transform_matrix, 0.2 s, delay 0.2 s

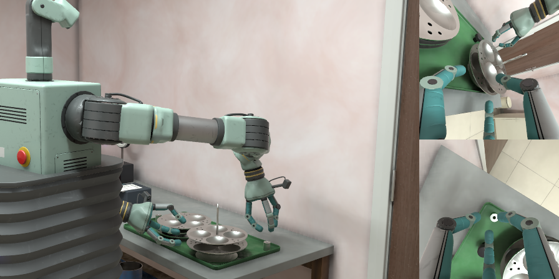R 597 -328 77, 10 -28 -96, -97 18 -15, 35, tips 0 -26 147, 22 13 146, -22 13 146. L 383 -154 85, 65 -70 -30, 20 -22 95, 72, tips 0 22 147, 47 -28 147, -47 -27 146. Base. Camera -832 -1182 594, 79 60 -15, 61 -79 2
right matrix: -0.216 -0.971 0.099 0.597 -0.944 0.182 -0.276 -0.328 0.250 -0.153 -0.956 0.077; gripper: 0.035; thumb: 0.000 -0.026 0.147; index: 0.022 0.013 0.146; middle: -0.022 0.013 0.146
left matrix: 0.734 0.202 0.649 0.383 0.679 -0.218 -0.700 -0.154 0.000 0.955 -0.298 0.085; gripper: 0.072; thumb: 0.000 0.022 0.147; index: 0.047 -0.028 0.147; middle: -0.047 -0.027 0.146
base: 0.000 0.000 0.000

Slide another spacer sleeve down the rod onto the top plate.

right matrix: -0.214 -0.972 0.096 0.585 -0.944 0.181 -0.276 -0.331 0.251 -0.150 -0.956 0.058; gripper: 0.036; index: 0.022 0.012 0.146
left matrix: 0.490 0.322 0.810 0.400 0.872 -0.170 -0.459 -0.084 -0.010 0.931 -0.364 0.085; thumb: 0.000 0.023 0.147; middle: -0.047 -0.027 0.147
